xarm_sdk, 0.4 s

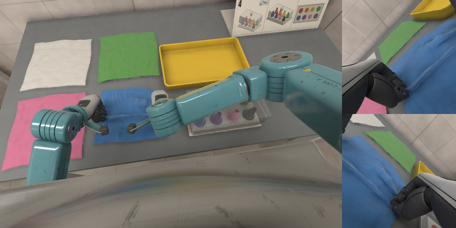R 366 -7 17, 0 0 -100, 100 -5 0, 0, tips 13 42 123, 22 49 125, 3 54 124. L 381 196 16, 1 0 -100, -100 6 -1, 0, tips 19 -38 123, 22 -51 126, 6 -45 123. Base. Head -9 66. Camera 117 -9 547, 41 -6 -91, -15 -99 0
right.set_servo_cartesian([365.8, -7.0, 17.4, 179.8, -0.2, 86.9])
right.set_gripper_position(0)
right.move_thumb(13.5, 41.9, 122.6)
right.move_index(22.0, 49.4, 125.4)
right.move_middle(3.4, 53.7, 124.0)
left.set_servo_cartesian([380.6, 195.9, 16.4, -179.5, -0.1, -93.3])
left.set_gripper_position(0)
left.move_thumb(18.9, -37.9, 123.2)
left.move_index(22.1, -50.8, 125.7)
left.move_middle(5.8, -44.6, 123.2)
base.move(0.0, 0.0, 0.0)
head.move(-8.6, 65.8)

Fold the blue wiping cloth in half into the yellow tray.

right.set_servo_cartesian([371.8, -9.5, 39.8, 180.2, 0.0, 87.0])
right.move_thumb(18.7, 68.1, 110.2)
right.move_index(17.9, 26.4, 113.3)
right.move_middle(4.4, 45.1, 120.0)
left.set_servo_cartesian([385.0, 195.1, 38.7, -180.1, 0.0, -93.0])
left.move_thumb(19.0, -66.2, 109.9)
left.move_index(18.1, -28.3, 114.4)
left.move_middle(4.9, -37.8, 119.1)
base.move(0.0, -0.1, 0.0)
